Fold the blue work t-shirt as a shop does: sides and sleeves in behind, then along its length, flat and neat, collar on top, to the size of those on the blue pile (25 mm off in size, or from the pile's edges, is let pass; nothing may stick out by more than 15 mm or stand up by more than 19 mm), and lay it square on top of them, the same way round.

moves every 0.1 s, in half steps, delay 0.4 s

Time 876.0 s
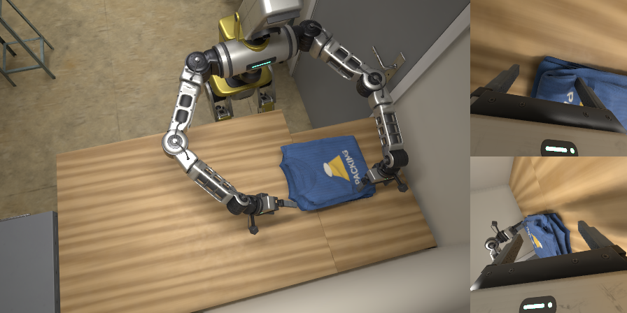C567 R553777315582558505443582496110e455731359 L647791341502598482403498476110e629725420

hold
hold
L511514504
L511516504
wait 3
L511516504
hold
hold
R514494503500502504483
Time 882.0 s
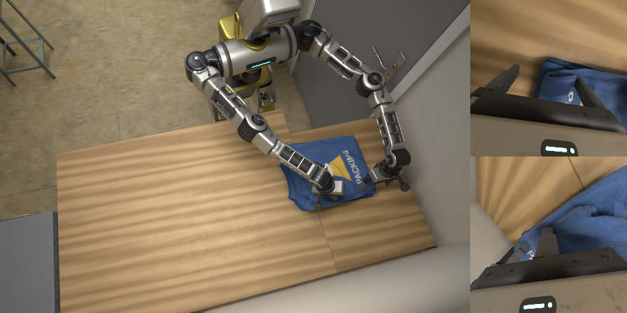C567 R606790330552585489417553517000e518728373 L648791342501598482403497476110e629726420

R476510489
R476510489
R474512492
R474512492
R474512492
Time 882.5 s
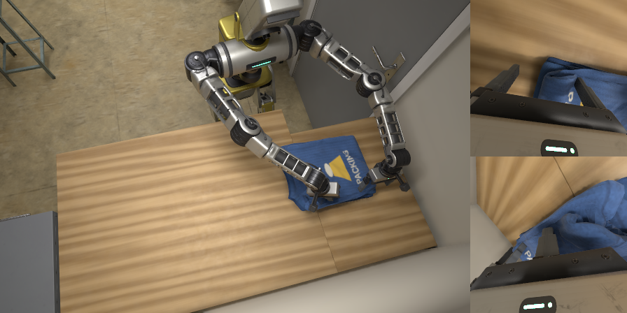C567 R602790328553584490417554516000e513725369 L648791342501598482403497476110e629726420

R474512492
R474512490
R474512490
R474512490
R477512493
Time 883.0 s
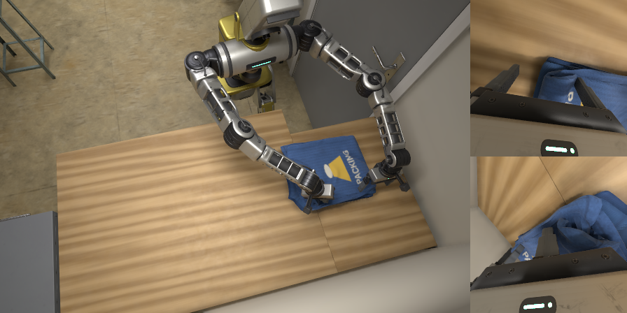C567 R597790327553584490418554517000e508723366 L648791342501598482403497476110e629726420

R482512493
hold
R492512497
hold
hold
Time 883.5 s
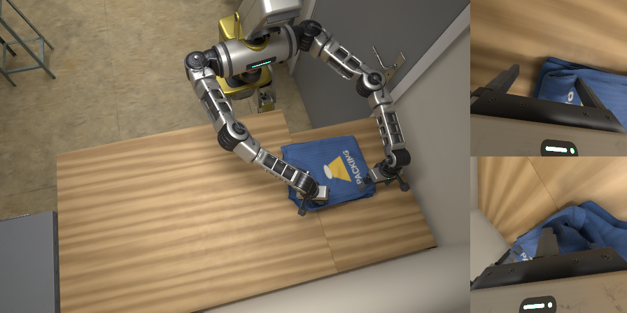C567 R592790325553584490418554516000e502722363 L648791342501598482403497476110e629726420

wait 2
R491512495
R487514495
R482514495
R477512493
R477514493
R480514494
R481514495
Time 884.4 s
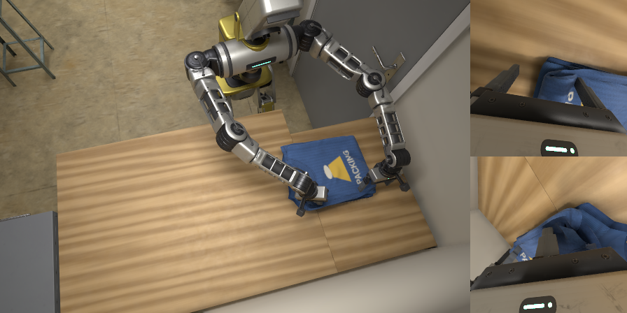C567 R591790324553584490418554516000e501721363 L648791342501598482403497476110e629726420

R478514494
R478514494
R480514494
R482514495
R488512497
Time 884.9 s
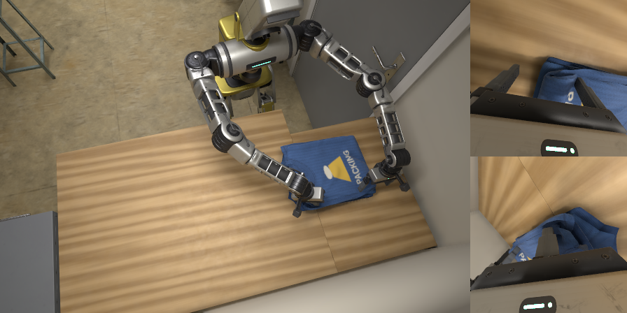C567 R587790323553584490418554516000e498720361 L648791342501598482403497476110e629726420

R493510499
hold
hold
R497510499 L510500502505500491500
L508482503507500491494
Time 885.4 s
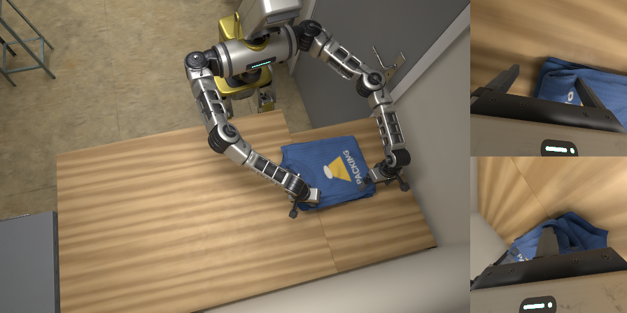C567 R584790323553584490417554517000e496720360 L648791342501598482403497476110e629726420

R497512499 L503468501507502491500
L497458497506506493485
R498510501 L488468497507508497500
L476482495508508499460
L451492493509510500500
R498512501 L427496493509514500460
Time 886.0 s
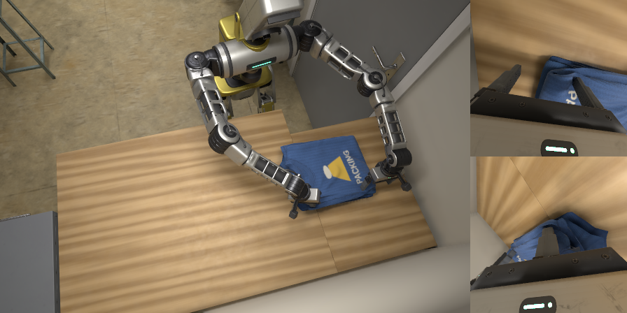C567 R584790322552585490417553517000e496720360 L648786342506599486403502477091e629722419

L421500493507514501465
L428504494505512502500
L456504495505506502500
L486502497503502501500
hold
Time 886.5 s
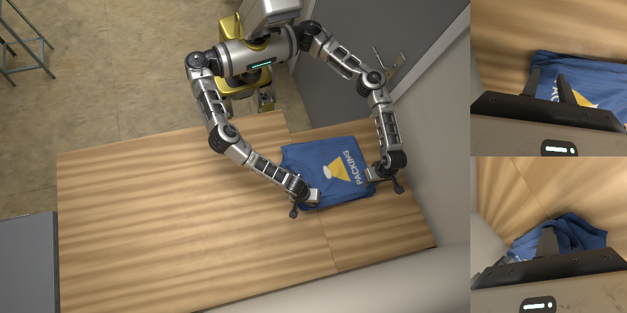C567 R584790322552585490417553517000e496720360 L636782341505600492401504488014e625719416

hold
hold
hold
hold
L501504497
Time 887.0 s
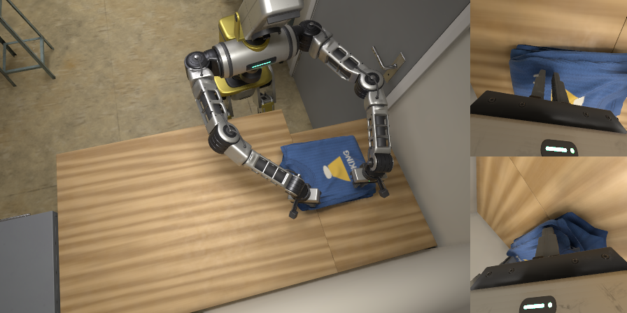C567 R584790322552585490417553517000e496720360 L628782340504600494400503492014e624719415

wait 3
L500504500
L499510498499500503500
L499514498
L499516498
L499516498499500503500
L497518499
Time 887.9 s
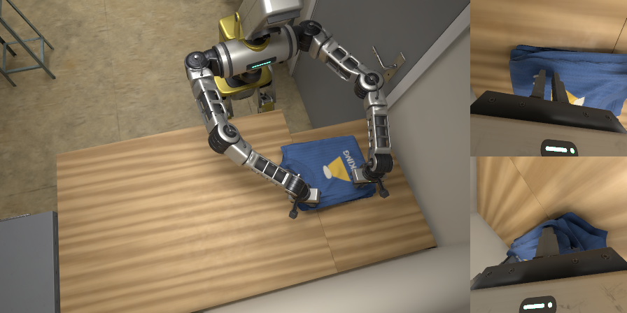C567 R584790322552585490417553517000e496720360 L628783340504600494400503492014e624720415

L497518499499500503500
L497518499
L499514498501500502500
L499512498
L499508498
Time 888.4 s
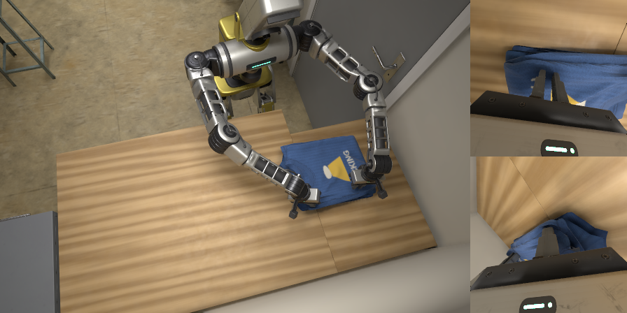C567 R584790322552585490417553517000e496720360 L628787340502600493400501492014e624722415

hold
hold
hold
L500506500
L500508500
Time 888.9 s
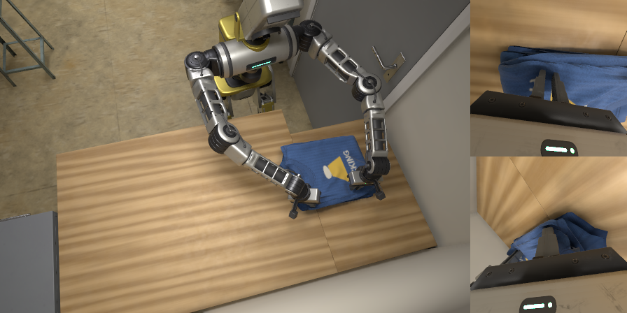C567 R584790322552585490417553517000e496720360 L627790340500600493400500492014e623724414

L502508499
L502508499500500500511
L506508499
L512508501500500500517
L513510501
L513510501501500502511
L518510501
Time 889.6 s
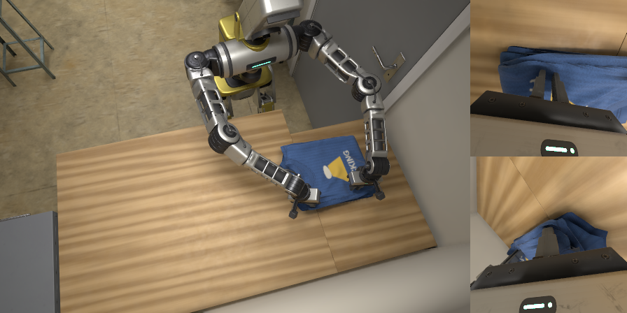C567 R584790322553584490417554517000e496720360 L627791340500600493400500492025e623724414

L516512502502500499511
L519512503
R497514499 L518512501502500499511
L520512502
L519512503501500497512
